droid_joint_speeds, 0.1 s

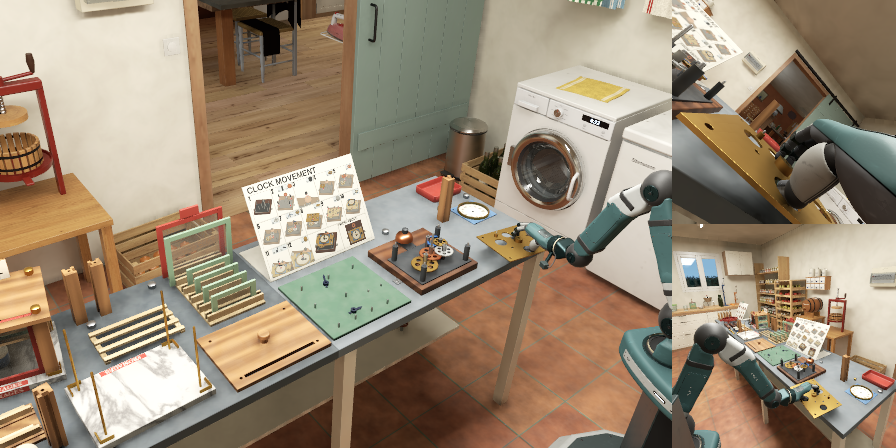R joints 74 23 133 -53 0, 235 -539 58, 18 -62 -76, 21 -73 65, 25, tips 15 30 122, 24 69 125, 5 70 125. Torso joints 471. Base. Camera 1215 1018 1186, -19 -83 -53, -98 21 3

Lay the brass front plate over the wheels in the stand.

[0.00, -0.30, -0.01, 0.26, 0.01, 0.90, 0.000, 0.000, 0.000, 0.000, 0.000, 0.000, 0.000, 0.000, 0.000, 0.000, 0.000, 0.000, 0.00]
